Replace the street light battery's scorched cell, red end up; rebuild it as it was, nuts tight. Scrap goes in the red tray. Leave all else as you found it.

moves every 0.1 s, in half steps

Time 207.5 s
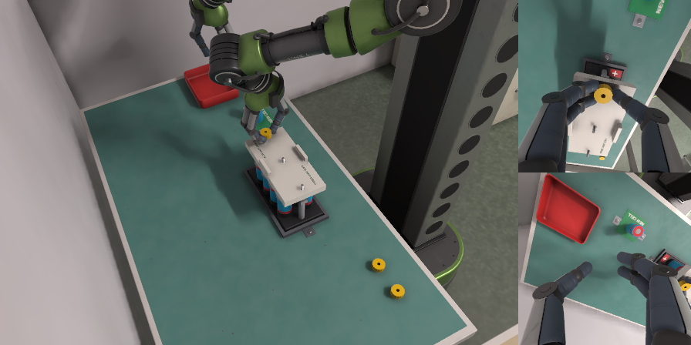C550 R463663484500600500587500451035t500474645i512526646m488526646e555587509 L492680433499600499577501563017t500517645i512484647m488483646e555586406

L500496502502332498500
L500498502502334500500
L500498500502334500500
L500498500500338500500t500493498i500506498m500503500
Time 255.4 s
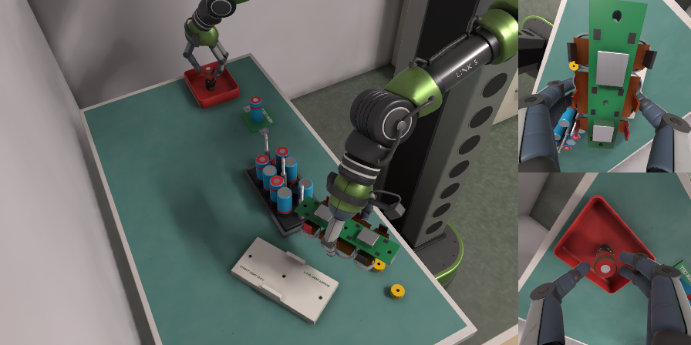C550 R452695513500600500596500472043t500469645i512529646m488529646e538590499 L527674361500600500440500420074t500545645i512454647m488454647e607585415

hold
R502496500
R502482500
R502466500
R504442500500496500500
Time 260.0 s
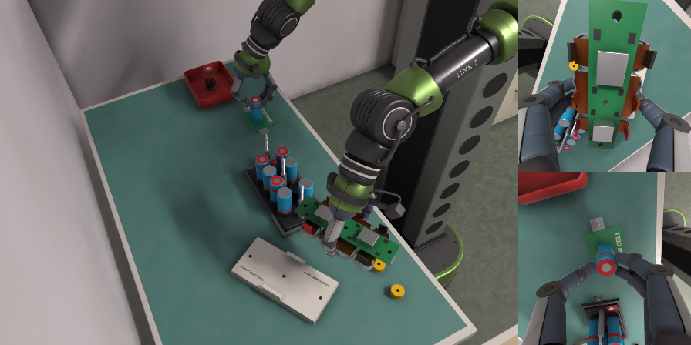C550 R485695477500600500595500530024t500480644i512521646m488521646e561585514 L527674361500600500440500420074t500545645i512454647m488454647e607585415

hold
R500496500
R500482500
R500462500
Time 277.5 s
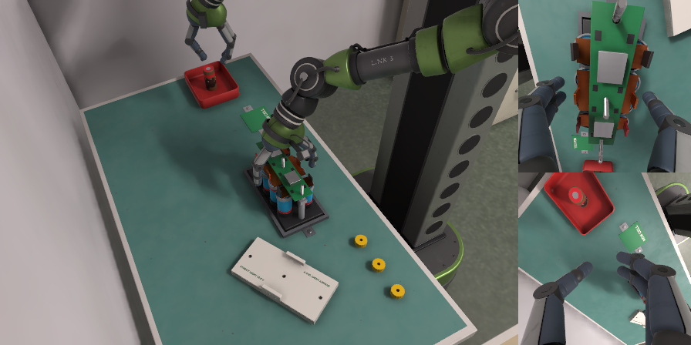C550 R462664484500600500599500488034t500474645i512525647m488525647e559586508 L502690414500600501410501457112t500565645i512436647m488436647e587590398

L502410498500492500500
L500406484500488500500
L501420464500484500500
L499448426500480498500
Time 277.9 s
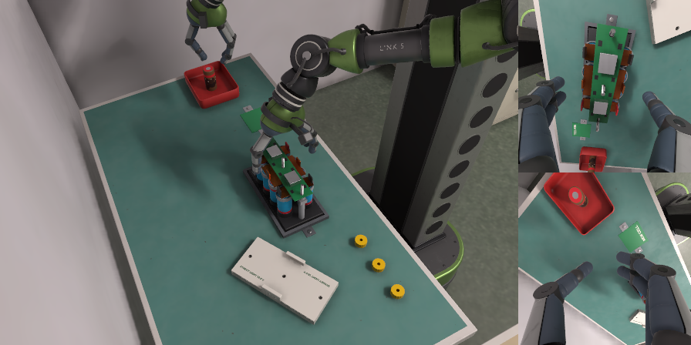C550 R462664484500600500599500488034t500474645i512525647m488525647e559586508 L501677411500600501413500451112t500565645i512436647m488436647e593589396

L496472388500476498500
L494488356500472500500
L495496336498468500500
L495500326498468500500
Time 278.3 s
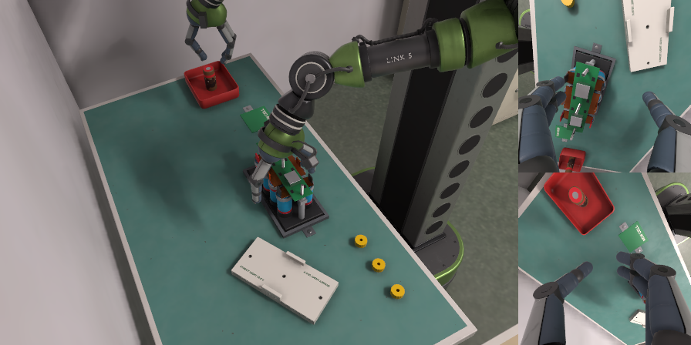C550 R462664484500600500599500488034t500474645i512525647m488525647e559586508 L500675390501600501421501439112t500565645i512436647m488436647e595589399

L495502324498466500500
R502500500 L497512336498468502500
L496528356496470502500
L498562392496472500500
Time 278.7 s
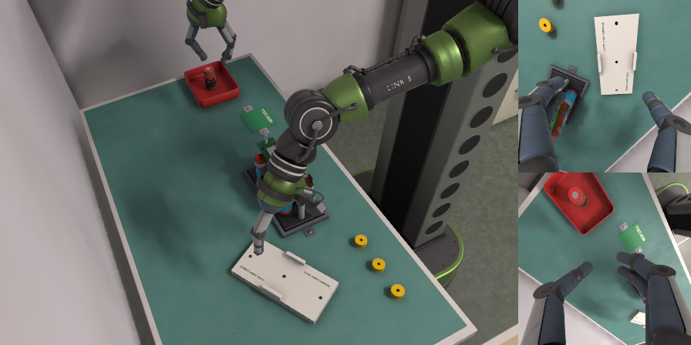C550 R462664484500600500599500488034t500474645i512525647m488525647e559586508 L499677365500600501432501426112t500565645i512436647m488436647e589590402

L499594430496474500500
L501610464498478500500
L500606486498484500500
L500584496
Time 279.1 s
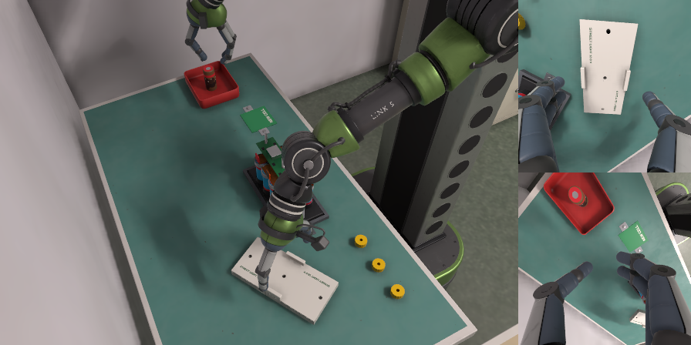C550 R462664484500600500599500488034t500474645i512525647m488525647e559586508 L499691359500600501441501419112t500565645i512436647m488436647e578590399

L502560500
L502536502
L502522502
hold
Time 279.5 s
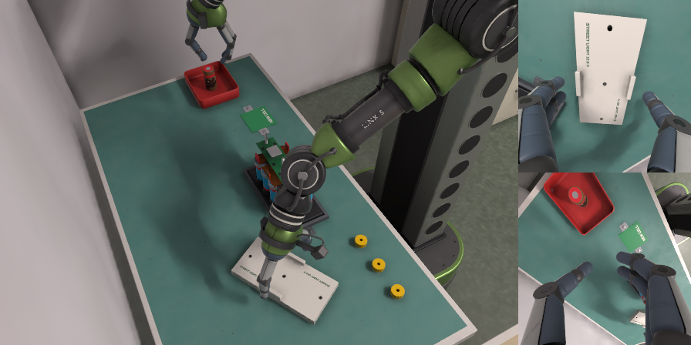C550 R462664484500600500599500488034t500474645i512525647m488525647e559586508 L499700358500600500442500418112t500565645i512436647m488436647e572590397

hold
hold
hold
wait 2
L502514500
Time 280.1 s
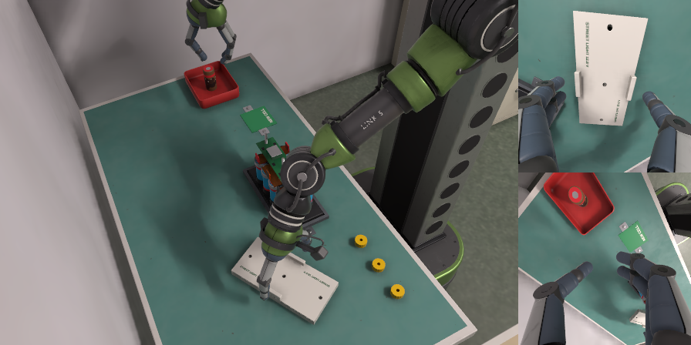C550 R462664484500600500599500488034t500474645i512525647m488525647e559586508 L499700359500600500442500418112t500565645i512436647m488436647e571589396

L502530500500498502500
L502538500
L500536500
L502528502
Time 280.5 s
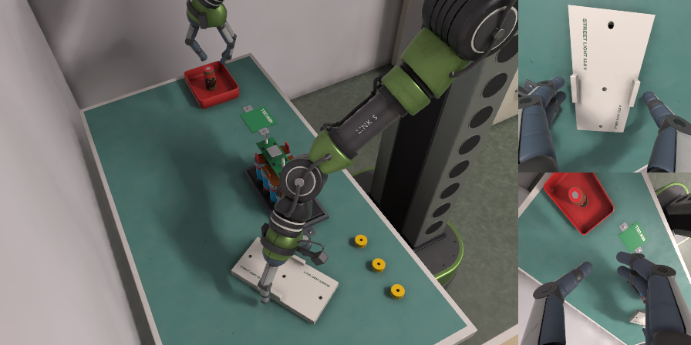C550 R462664484500600500599500488034t500474645i512525647m488525647e559586508 L499705358500600500443500418112t500565645i512436647m488436647e567589395

L500518502
L502510502
hold
hold
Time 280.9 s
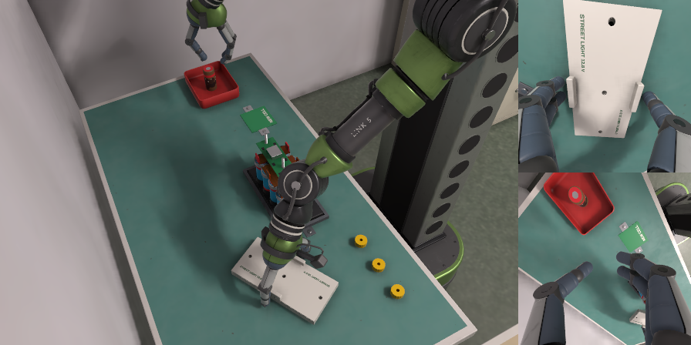C550 R462664484500600500599500488034t500474645i512525647m488525647e559586508 L499708359500600500443500418112t500565645i512436647m488436647e564588394

hold
hold
L502498500t500491500i500507500m500508500
Lt500488500i500511500m500511500
Lt500488500i500511500m500511500
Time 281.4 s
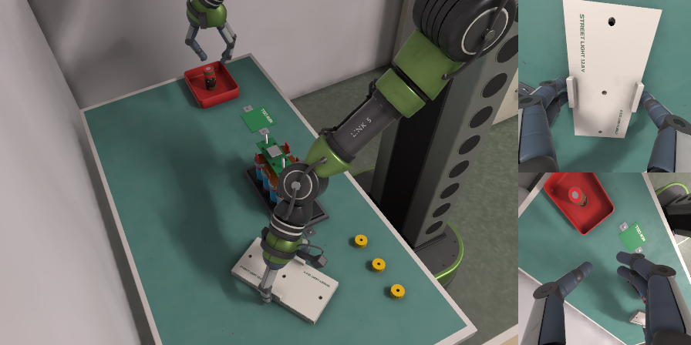C550 R462664484500600500599500488034t500474645i512525647m488525647e559586508 L499708359500600500443500418099t500558646i512442647m488442647e564588394

Lt500498500i500501500m500501500
Lt500493501i500504501m500505501
Lt500486501i500510501m500510501
L502498502t500482500i500513500m500514500
L502496502i500513500
L502482502t500483499i500514500m500515500
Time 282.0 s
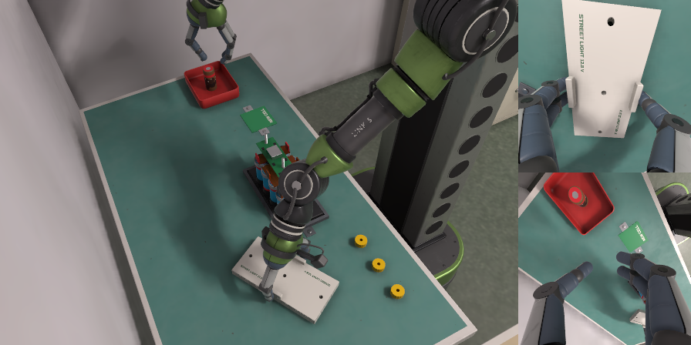C550 R462664484500600500599500488034t500474645i512525647m488525647e559586508 L499707359500600500443500418091t500553646i512445647m488445647e564588394

L500464500t500483500
L502434500
L502402502
L504374514500504500500
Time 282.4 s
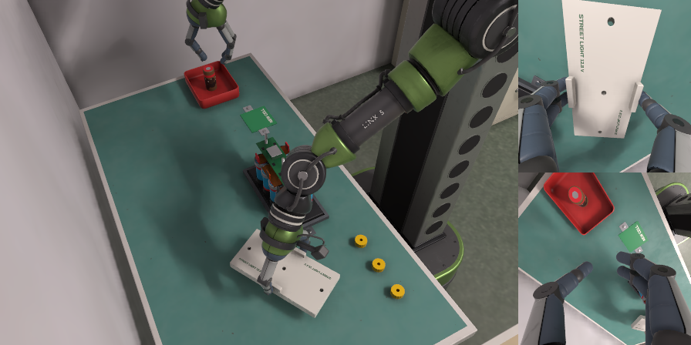C550 R462664484500600500599500488034t500474645i512525647m488525647e559586508 L499697358500600500443500418091t500553645i512445647m488445647e572590397

L504356530500508500500
L503358560500516498500
L505370588500524500500
L504398620500532500500
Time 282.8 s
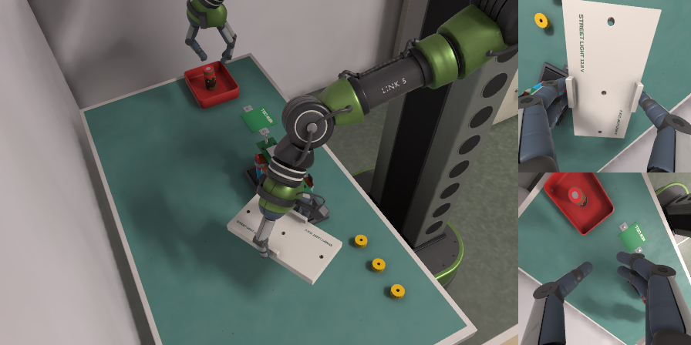C550 R462664484500600500599500488034t500474645i512525647m488525647e559586508 L499676367500600500436500423091t500553645i512445647m488445647e587590402

L508428642500538500500
L508460656500542500500
L507480662502544500500
L508494660502544500500
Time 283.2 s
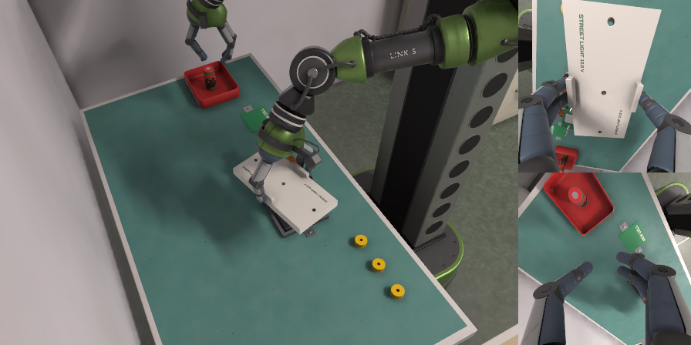C550 R462664484500600500599500488034t500474645i512525647m488525647e559586508 L500669388500600499423499436091t500553645i512445647m488445647e596589400

L506500652502542500500
L506506630502536500500
L504512604502528500500
L505520570502518500500
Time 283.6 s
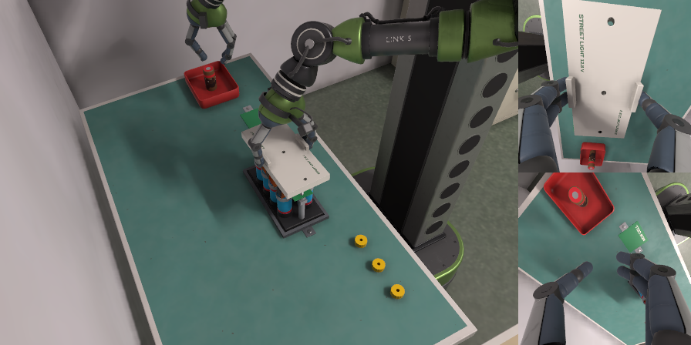C550 R462664484500600500599500488034t500474645i512525647m488525647e559586508 L501670410500600499411500455091t500553645i512445647m488445647e596589396

L503524540
L502522518
L500516506
L500510502
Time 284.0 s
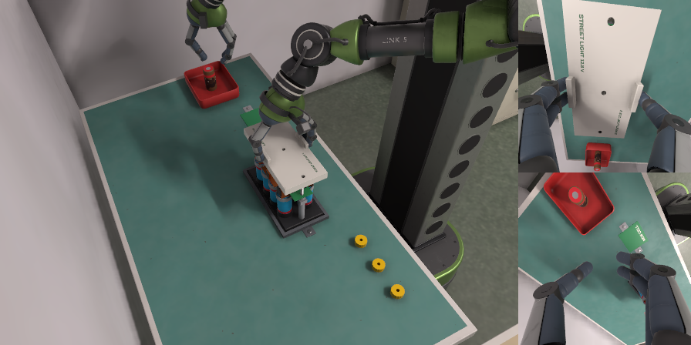C550 R462664484500600500599500488034t500474645i512525647m488525647e559586508 L501673414500600500410500457091t500553645i512445647m488445647e594589396

hold
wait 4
L500500500
L498502500
L498506500
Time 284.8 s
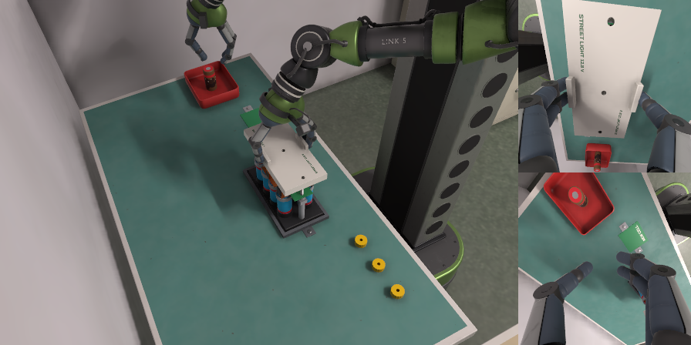C550 R462664484500600500599500488034t500474645i512525647m488525647e559586508 L501674414500600500410500457091t500553645i512445647m488445647e594589396

L500510502
L502512502
L502514502
L502514500
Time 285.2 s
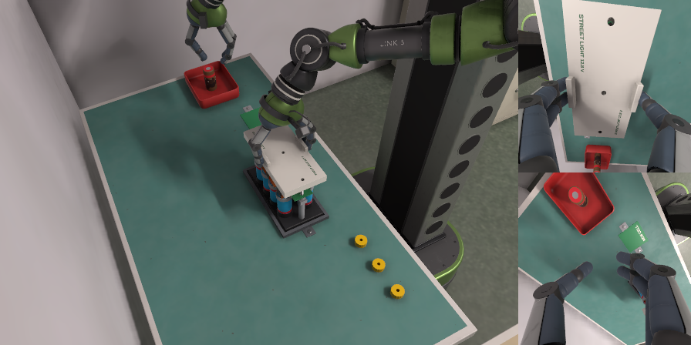C550 R462664484500600500599500488034t500474645i512525647m488525647e559586508 L501676414500600500410500457091t500553645i512445647m488445647e593589396

L500514500
L500514500
L502514500
L502514500
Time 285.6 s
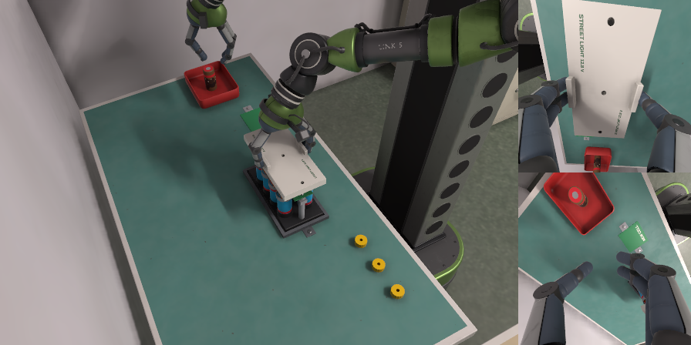C550 R462664484500600500599500488034t500474645i512525647m488525647e559586508 L501678414500600500410500457091t500553645i512445647m488445647e592589396

L502514500
L502514500
L502512500
L502512500
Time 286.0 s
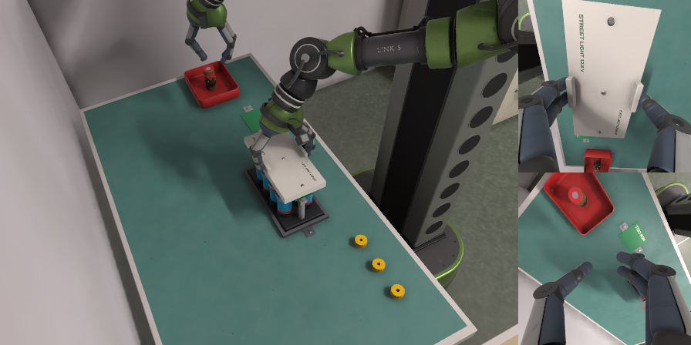C550 R462664484500600500599500488034t500474645i512525647m488525647e559586508 L501681414500600500410500457091t500553645i512445647m488445647e591589397

L502514500
L502514500
L500512500
hold
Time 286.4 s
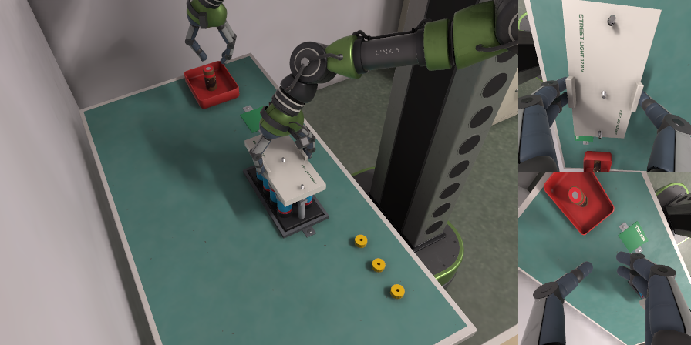C550 R462664484500600500599500488034t500474645i512525647m488525647e559586508 L501683414500600500410500457091t500553645i512445647m488445647e590590397

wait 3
Lt500491501i500507501m500507501
Lt500501500i500500501m500500501
Lt500501500i500499500m500499500
Lt500503500i500498500m500498500
Lt500503500i500497500m500497500
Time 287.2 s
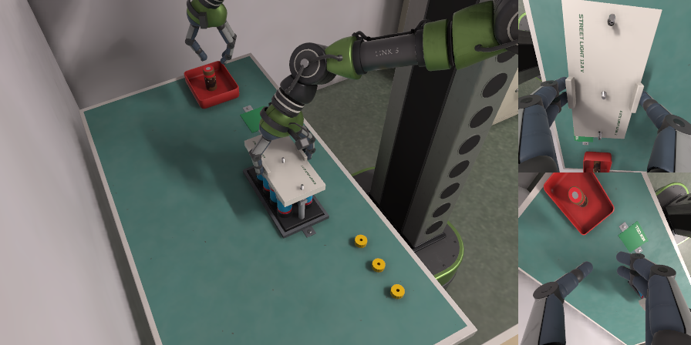C550 R462664484500600500599500488034t500474645i512525647m488525647e559586508 L501683414500600500410500457094t500555645i512444647m488444647e590590397

Lt500506500i500495500m500495500
Li500497500m500497500
hold
L502490500
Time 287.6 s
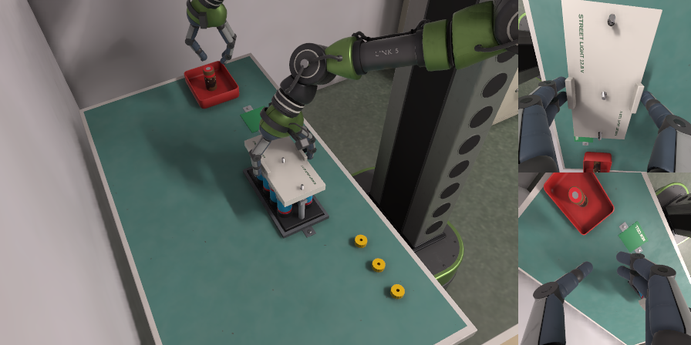C550 R462664484500600500599500488034t500474645i512525647m488525647e559586508 L501683414500600500410500457104t500561645i512440647m488440647e590590397

L502472500
L502456500
L502444502
L502450502
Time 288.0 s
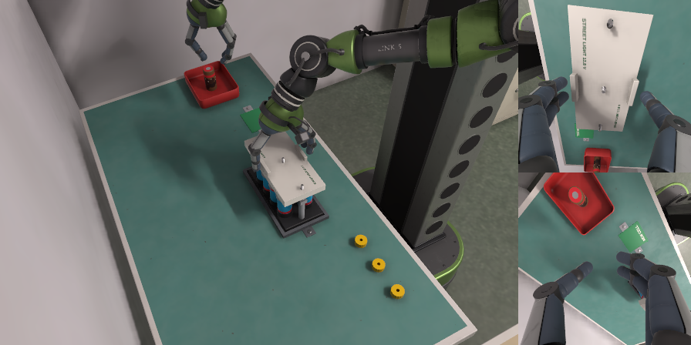C550 R462664484500600500599500488034t500474645i512525647m488525647e559586508 L501678414500600500410500457104t500561645i512440647m488440647e592589396

hold
L502484500
hold
hold
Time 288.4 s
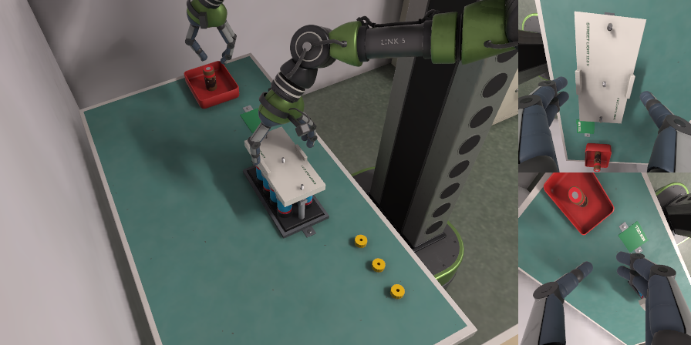C550 R462664484500600500599500488034t500474645i512525647m488525647e559586508 L501674414500600500410500457104t500561645i512440647m488440647e594589396

hold
L506494496500492500500t500496500i500503500m500503500
L514492488500482500500t500488500i500511500m500511500
L530492474500458500500t500488500
L549496459500436500500t500488500i500511500m500511500
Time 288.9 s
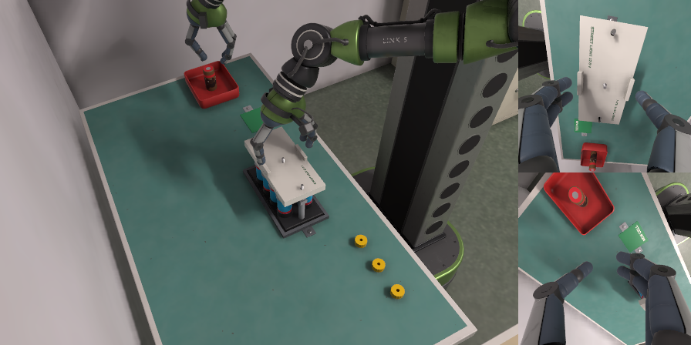C550 R462664484500600500599500488034t500474645i512525647m488525647e559586508 L502673413500600500414500450087t500552645i512448647m488448647e595589395

L571498441500406500500t500488500i500511500m500511500
L585498427498384500500t500488500i500511500m500511500
L595498417498366500500t500488500i500511500m500511500
L599498412498358500500t500488500i500512500m500512500
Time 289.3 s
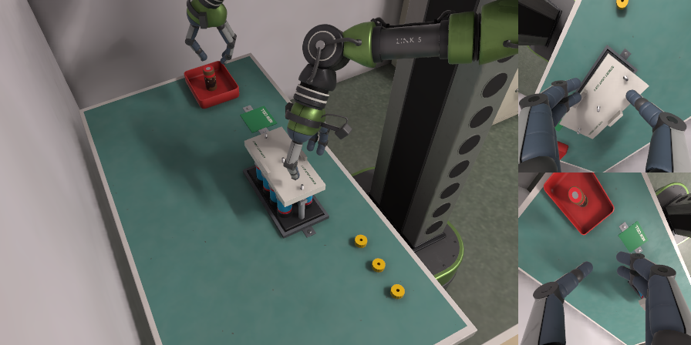C550 R462664484500600500599500488034t500474645i512525647m488525647e559586508 L514673403500600501453501412061t500538646i512460647m488460647e600588394

L603498410498354500500t500495500i500512500m500512500
L603500410498354498500t500495500i500505500m500505500
L601506414498354498500t500499500
L595516419498354498500t500494499i500503499m500503499
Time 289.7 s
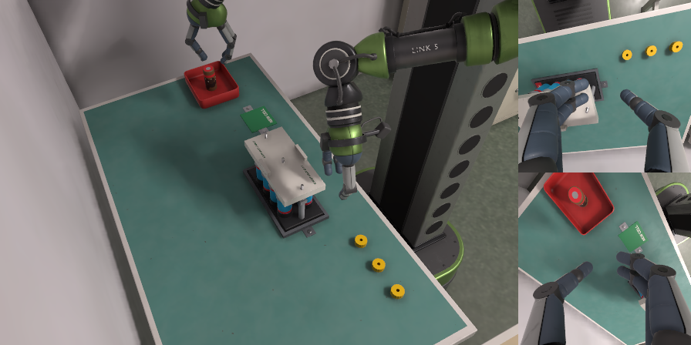C550 R462664484500600500599500488034t500474645i512525647m488525647e559586508 L529673389499600501528501404045t500531646i512469647m488469647e605587398

L581542433500352498500t500498500
L563570449500354498500t500494499i500506499m500505499
L538598469500362498500t500501500i500501500m500501500
L520614482498376498500
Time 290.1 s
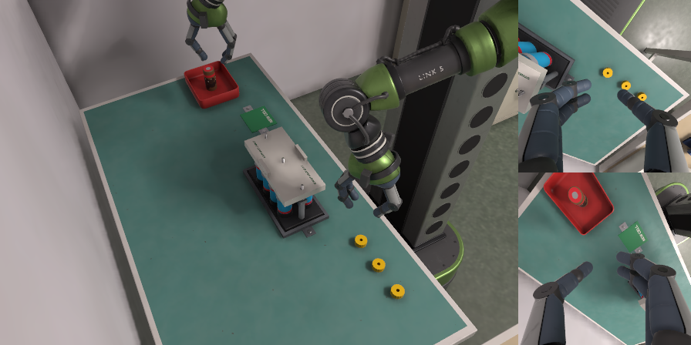C550 R462664484500600500599500488034t500474645i512525647m488525647e559586508 L540682380499600501587501451037t500527645i512473646m488473646e601588404

L508610492498400498500
L504596496500426498500
L502570500500454498500
L502550500
